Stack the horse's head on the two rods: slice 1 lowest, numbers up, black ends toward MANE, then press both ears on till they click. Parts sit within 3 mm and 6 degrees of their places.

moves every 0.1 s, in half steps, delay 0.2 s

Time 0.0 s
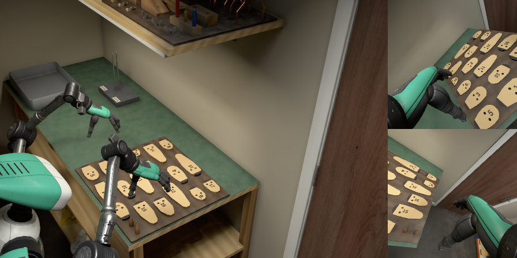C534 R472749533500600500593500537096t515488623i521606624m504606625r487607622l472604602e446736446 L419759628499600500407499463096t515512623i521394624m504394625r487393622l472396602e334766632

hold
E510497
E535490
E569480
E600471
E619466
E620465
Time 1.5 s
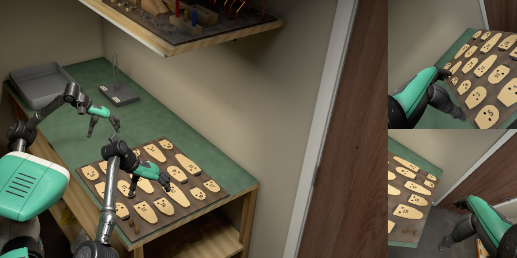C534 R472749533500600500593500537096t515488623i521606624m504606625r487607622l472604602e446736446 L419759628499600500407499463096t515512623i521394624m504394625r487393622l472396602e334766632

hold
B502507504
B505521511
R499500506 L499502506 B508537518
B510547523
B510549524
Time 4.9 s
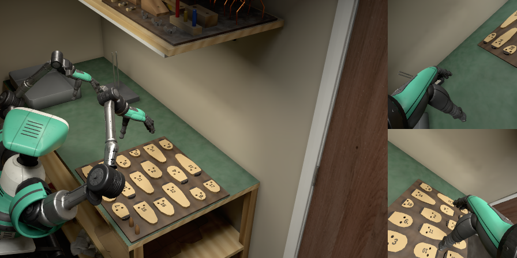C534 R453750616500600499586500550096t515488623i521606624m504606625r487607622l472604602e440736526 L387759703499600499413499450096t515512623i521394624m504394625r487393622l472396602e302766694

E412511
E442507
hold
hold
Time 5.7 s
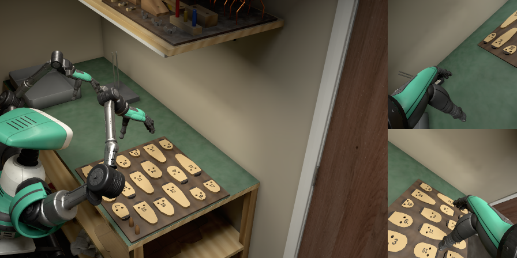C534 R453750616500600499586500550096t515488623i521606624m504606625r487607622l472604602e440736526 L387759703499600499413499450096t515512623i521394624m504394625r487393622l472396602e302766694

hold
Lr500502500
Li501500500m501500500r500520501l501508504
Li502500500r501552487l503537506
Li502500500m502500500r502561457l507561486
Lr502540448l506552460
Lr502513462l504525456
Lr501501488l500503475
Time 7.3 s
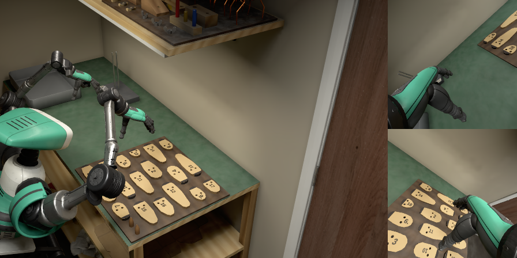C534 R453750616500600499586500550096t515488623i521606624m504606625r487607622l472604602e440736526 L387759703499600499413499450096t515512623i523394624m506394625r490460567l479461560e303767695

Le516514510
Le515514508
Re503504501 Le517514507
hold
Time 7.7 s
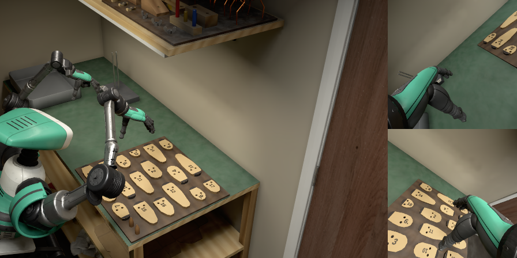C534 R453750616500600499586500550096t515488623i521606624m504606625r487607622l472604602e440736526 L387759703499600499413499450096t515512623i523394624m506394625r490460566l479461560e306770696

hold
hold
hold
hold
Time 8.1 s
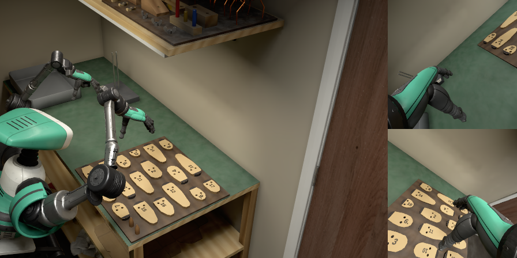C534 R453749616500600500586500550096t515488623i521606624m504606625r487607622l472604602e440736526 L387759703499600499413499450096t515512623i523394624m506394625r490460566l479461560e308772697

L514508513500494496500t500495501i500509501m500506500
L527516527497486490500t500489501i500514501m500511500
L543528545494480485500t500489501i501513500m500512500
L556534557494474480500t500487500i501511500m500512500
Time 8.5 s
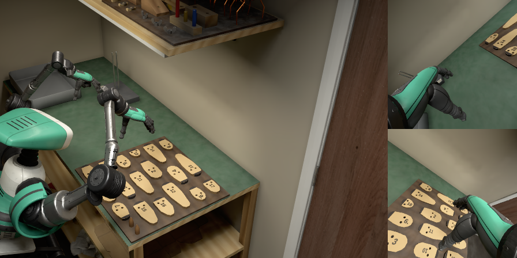C534 R453749616500600500586500550096t515488623i521606624m504606625r487607622l472604602e440736526 L389760705501600499415501448095t515509624i523401625m506397625r490460566l479461560e308772697

L563540562495470478500t500488500i500512500m500512500
L566542563494470476500t500488500i500513500m500512500
L566542563494470476500t500488500i500506500m500512500
L566540563494470476500t500491500i500505500m500505500
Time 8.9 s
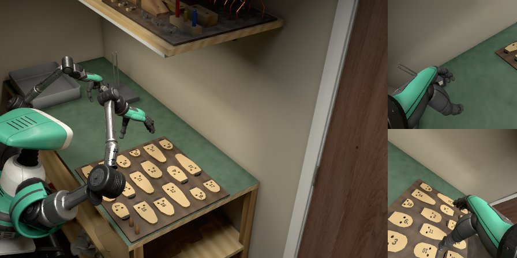C534 R453750616500600499586500550096t515488623i521606624m504606625r487607622l472604602e440736526 L401768716515599496427508432063t515493624i524417625m506414625r490460566l479461560e309774697

L568542562494470476500t500497500m500505500
L569542564494468476500t500497500
L566542563494468476500t500493499i500504499m500505499r500499499l500500499
L563540562496468475500t500499500i500501500m500501500
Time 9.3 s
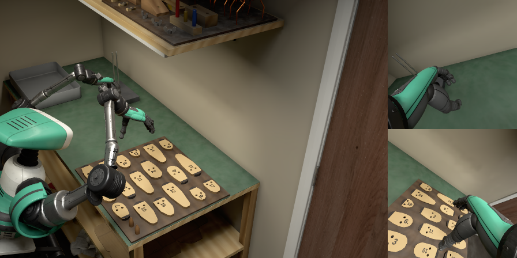C534 R453750616500600500586500550096t515488623i521606624m504606625r487607622l472604602e440736526 L416777729532595496445515418046t515484624i524424625m506423625r490460566l479461560e313778698

L554538560496468475500t500501500
L542534559494470476500e528512501
L528528558494470476500t500501500i500499500r500500501
L514522558494468476500l500500501
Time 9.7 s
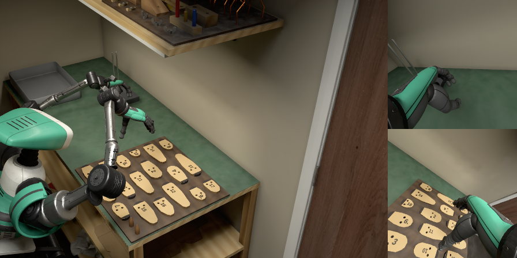C534 R453750616500600499586500550096t515488623i521606624m504606625r487607622l472604602e440736526 L428785742547588501468518407042t515481624i524425625m506425625r490459566l478461559e321782699

L498520557495468478500
L485514557495468478500
L467508558496466479500
L451504554496466479500
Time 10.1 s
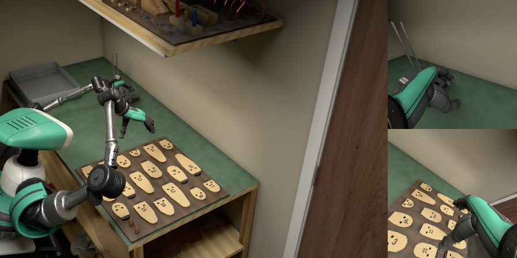C534 R453750616500600500586500550096t515488623i521606624m504606625r487607622l472604602e440736526 L431789754560580509492517402043t515482624i524425625m506425625r490459566l478461560e324785699

L434496554494466480500
L419492553494468480500
L409488551494468480500
L405488551494468480500
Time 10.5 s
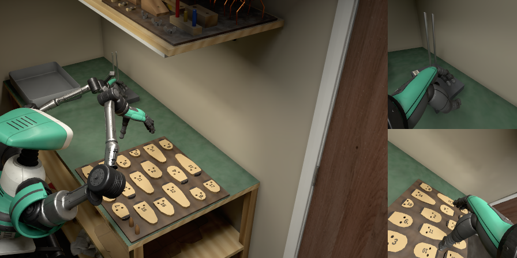C534 R453750616500600500586500550096t515488623i521606624m504606625r487607622l472604602e440736526 L420790767567571522519512403043t515482624i524425625m506425625r490459566l478461560e319786699

L405488551495468482500
L412492548495470482500
L437500539496474484500
L463512533496480488500e489494497
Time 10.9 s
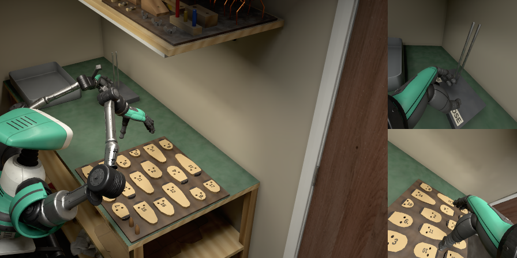C534 R453750616500600500586500550096t515488623i521606624m504606625r487607622l472604602e440736526 L401787778570563535541505409043t515482624i524425625m506425625r490459566l478461560e308784697

L490526528
L506532524
L516536519
L516530514
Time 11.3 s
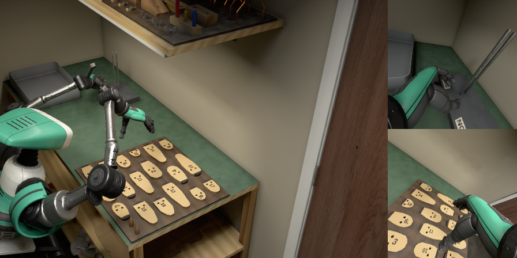C534 R453749616500600500586500550096t515488623i521606624m504606625r487607622l472604602e440736526 L395790786570558542552500414043t515482624i524424625m506425625r490459567l478461560e305783697

L512516505
hold
hold
hold
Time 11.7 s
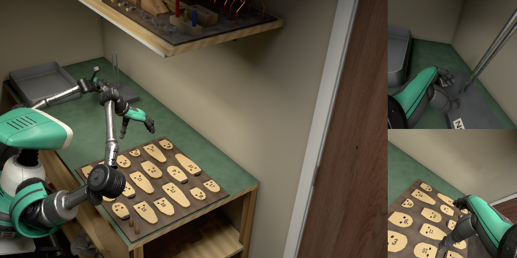C534 R453750617500600499586500550096t515488623i521606624m504606625r487607622l472604602e440736526 L397795788569559542552500414043t515482624i524424625m506425625r490459567l478461560e309785697

hold
hold
Le498490501
Le496482500
Le496478500
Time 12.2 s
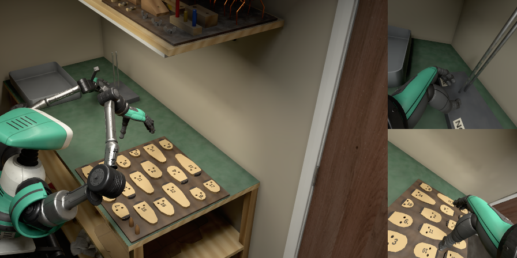C534 R453750616500600499586500550096t515488623i521606624m504606625r487607622l472604602e440736526 L397795788569559542552500414043t515482624i524424625m506425625r490459567l478461560e309785697

Le496478500
hold
Le498484501
Le498478501
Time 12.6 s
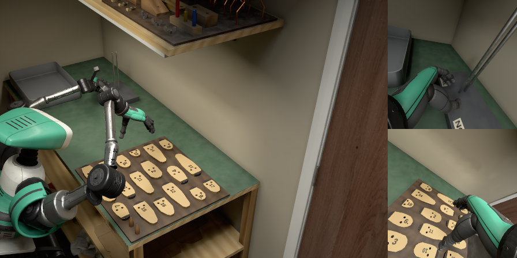C534 R453750616500600499586500550096t515488623i521606624m504606625r487607622l472604602e440736526 L397795788569559542552500415043t515482624i524424625m506425625r490459567l478461560e308781697

hold
Le498482501
hold
L500498500e497484499
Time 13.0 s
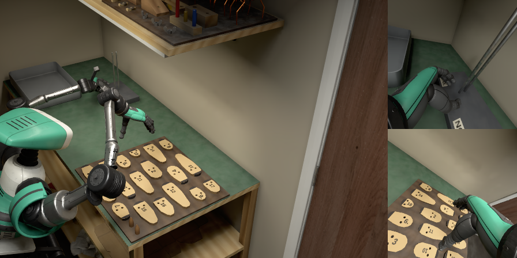C534 R453750616500600499586500550096t515488623i521606624m504606625r487607622l472604602e440736526 L397795788569559542552500414043t515482624i524424625m506425625r490459567l478461560e308778697

Le501482502
Le501478502
hold
hold
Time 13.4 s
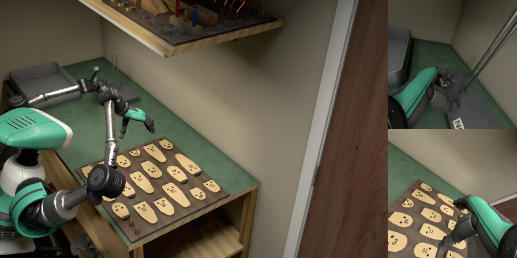C534 R453750616500600499586500550096t515488623i521606624m504606625r487607622l472604602e440736526 L397795788569559542552500415043t515482624i524424625m506425625r490459567l478461560e308774697

hold
hold
L514500513t500496500i500504500m500504500
L525502527t500495500i500505500m500505500
L537504533i500505500m500505500
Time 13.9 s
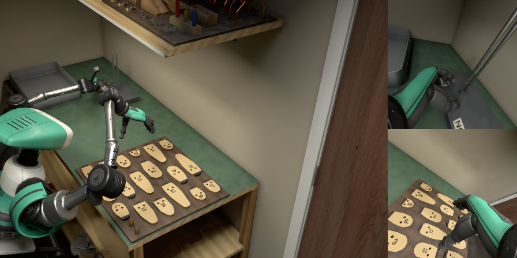C534 R453750616500600499586500550096t515488623i521606624m504606625r487607622l472604602e440736526 L397795788569559542552500415043t515482624i524424625m506425625r490459567l478461560e308773697

L542506533t500496500i500502500r500500499l501500499e563486508
L542506530t501485497i499507499m500507498r500500497l501499498e565484505
L541504526t500498500i500501500m500502500r500501500l501500500
L534506514t500503500i500499500m500498500r500500501l500500501
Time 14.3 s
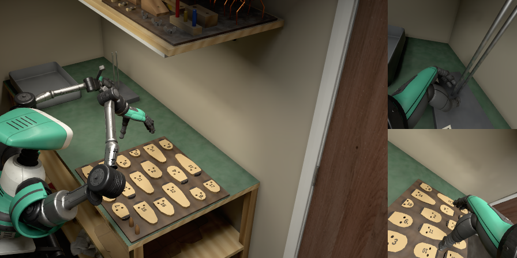C534 R453750617500600499586500550096t515488623i521606624m504606625r487607622l472604602e440736526 L404797794569559542552500414032t515477624i524430625m506430625r490459566l479461560e318770699

L530506501r500500501l500500501
L521500489
L515498481
L515498477
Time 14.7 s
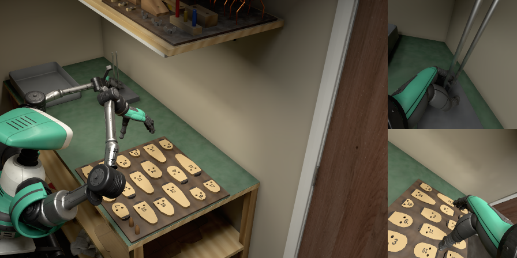C534 R453750617500600499586500550096t515488623i521606624m504606625r487607622l472604602e440736526 L412798797569559542552500414030t515475624i524431625m506431625r490460566l479461560e328769699

L517498476
L519498472m500501500
L525498462m500504499
L535498446t500500501i500505500m500507499
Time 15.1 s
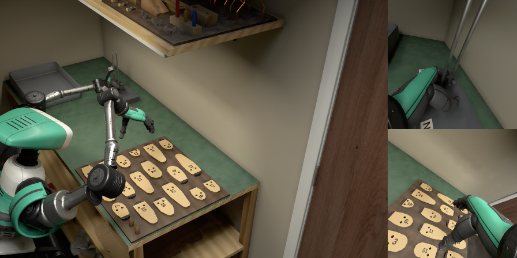C534 R453750617500600499586500550096t515488623i521606624m504606625r487607622l472604602e440736526 L414798794569559542552500415033t515476624i524429625m506427626r490459566l479461560e328769699

L545496430i499509500m499510498
L557496417i499513500m498513498e506490499
L565500413i498517499m498516496e515488499
L569500415i498521499m498517496e520492499
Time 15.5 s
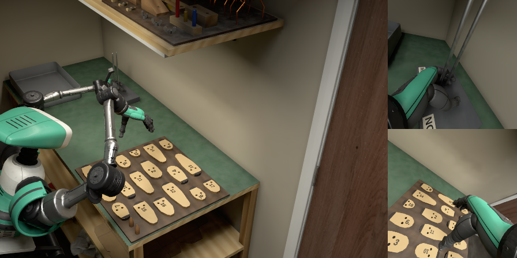C534 R452749618500600499586500551096t515488623i521606624m504606625r487607622l472604602e440736527 L415797789569558542553499415042t515476624i525418626m508420627r490460566l479461560e325769699

L568502422i497524498m498518496e524494499
L553496437i497524497m498517495e521490498
L543496444i497525496r499499502
L536500452i497526496m498517494
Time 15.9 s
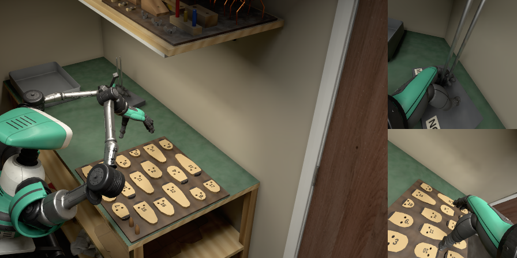C534 R453750617500600499586501550096t515488623i521606624m504606625r487607622l472604602e440736526 L423798776569558543553499415038t515476625i525420626m507425627r491460565l479461560e327768698

Li497526495m498518494
L525500469i496527494m498518493r499499502
Li496528494m498518493
Li496527494m498518493
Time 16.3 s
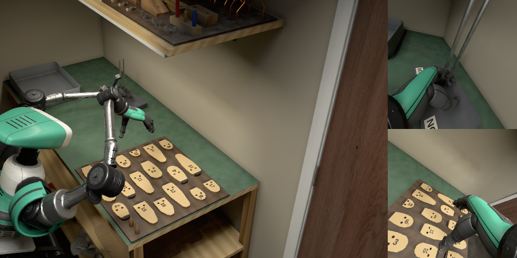C534 R453750617500600499586500550096t515488623i521606624m504606625r487607622l472604602e440736526 L426798773569559542553499415036t515476625i525423626m507427626r491460565l479461560e328767698

Li496527494
Li496527493m498517493r498498503
Li497527493
L518492477504502503500i497527493r498497505
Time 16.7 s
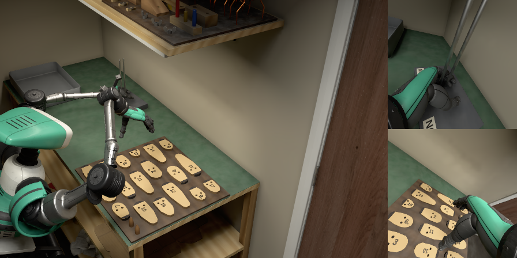C534 R453750617500600499586500550096t515488623i521606624m504606625r487607622l472604602e440736526 L427798772569559542553498415033t515476625i524427625m507429626r491461564l479461560e328767698

hold
Lm497514493r498496506
L511492483r498496507
hold
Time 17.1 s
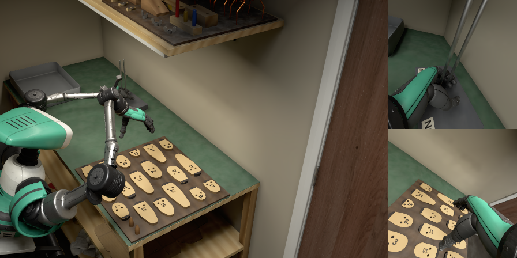C534 R453749617500600499586500550096t515488623i521606624m504606625r487607622l472604602e440736526 L427798771569559542553498415030t515476625i525430625m507431626r491461563l479461560e329767698

Lm498513492
Lr497495508
hold
Lm497513493
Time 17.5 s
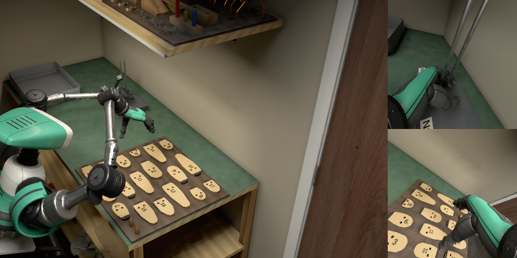C534 R453750617500600499586500550096t515488623i521606624m504606625r487607622l472604602e440736526 L428798771569559542553497415030t515476625i525432625m507431625r491462563l479461560e329767698

Li495522494m497513493r498494509
L508492485
L514492475m498514493
L524494459
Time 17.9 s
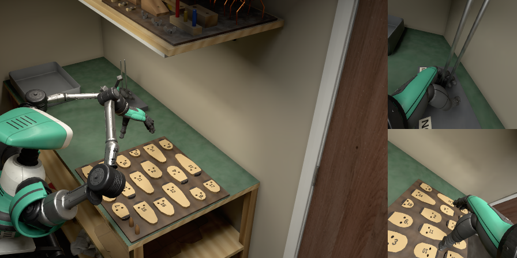C534 R453750617500600499586500550096t515488623i521606624m504606625r487607622l472604602e440736526 L428798770569559542553497415030t515476625i524433625m506430625r490461564l479461560e329767698

L533494442r498494508
L543494426m498516492r498494508
L551500415i498525493m498518492
L555500414m498519491r499495506e531488495
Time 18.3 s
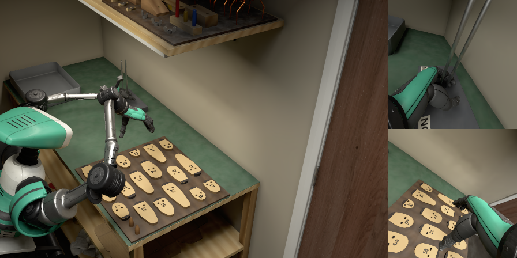C534 R453749618500600499586500550096t515488623i521606624m504606625r487607622l472604602e440736527 L429798768569559543554498416033t515476625i522429626m506427626r489460566l479461560e330767698

L554498416504504503500i498524493m499519491
L555500415m499519491
L554500416m499519491r500499503
L554500416r500500502
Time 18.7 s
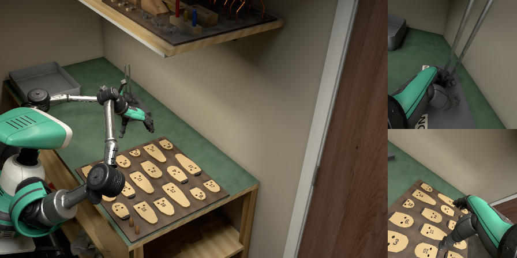C534 R453750617500600499586501550096t515488623i521606624m504606625r487607622l472604602e440736527 L436797757569559542553498415031t515476625i522432625m506429626r489456570l479461560e333765698

L550500418504502503500i499519495r500501501e542490490
L550498418i499516496e547484487
L551500415i499513496r500502500
L548498419i498511497m498512493
